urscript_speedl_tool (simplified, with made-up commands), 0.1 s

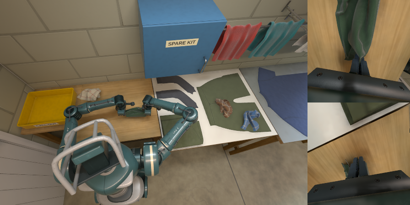R -22 1022 471, 0 100 0, -2 0 -100, 5. L -217 1021 468, -1 100 0, -2 0 -100, 4. Base. Camera 1080, 2 87 49, 100 -2 0

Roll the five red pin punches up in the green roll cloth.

right: speedl(in_tool([0.000, 0.000, 0.000, 0.00, 0.00, 0.00]), a=5)
right: rq_move(247)
left: speedl(in_tool([0.000, 0.000, 0.000, 0.00, 0.00, 0.00]), a=5)
left: rq_move(250)
set_base([0.000, 0.000, 0.00])
